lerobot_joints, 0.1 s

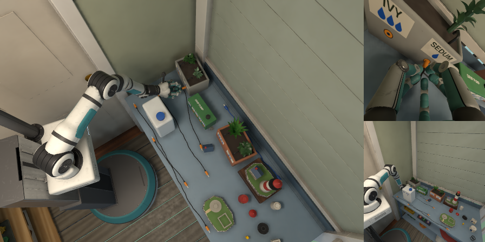R joints -40 77 83 -131 44 -94, 676 353 62, 85 3 -53, -8 -98 -19, 20, tips 0 -18 144, 16 -5 143, 10 14 143, -10 14 143, -16 -5 143. Torso joints 874. Base. Camera 529 -332 1474, 7 32 -95, 95 -32 -4
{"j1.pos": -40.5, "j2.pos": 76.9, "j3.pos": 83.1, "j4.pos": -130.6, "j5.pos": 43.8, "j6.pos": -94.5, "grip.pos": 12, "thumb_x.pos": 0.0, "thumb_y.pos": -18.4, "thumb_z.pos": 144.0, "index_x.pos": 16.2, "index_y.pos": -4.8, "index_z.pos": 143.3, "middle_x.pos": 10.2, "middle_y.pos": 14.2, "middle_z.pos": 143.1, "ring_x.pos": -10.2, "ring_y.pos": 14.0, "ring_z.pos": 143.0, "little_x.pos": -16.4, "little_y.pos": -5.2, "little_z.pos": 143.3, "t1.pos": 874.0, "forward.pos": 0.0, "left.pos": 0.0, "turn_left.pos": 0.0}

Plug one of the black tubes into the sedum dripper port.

{"j1.pos": -38.5, "j2.pos": 77.3, "j3.pos": 82.2, "j4.pos": -135.3, "j5.pos": 41.0, "j6.pos": -89.3, "grip.pos": 11, "thumb_x.pos": 0.0, "thumb_y.pos": -19.6, "thumb_z.pos": 145.2, "index_x.pos": 17.4, "index_y.pos": -5.6, "index_z.pos": 144.7, "middle_x.pos": 10.6, "middle_y.pos": 14.8, "middle_z.pos": 144.3, "ring_x.pos": -10.6, "ring_y.pos": 14.5, "ring_z.pos": 144.2, "little_x.pos": -17.1, "little_y.pos": -5.1, "little_z.pos": 144.0, "t1.pos": 873.9, "forward.pos": 0.2, "left.pos": 0.1, "turn_left.pos": 0.0}
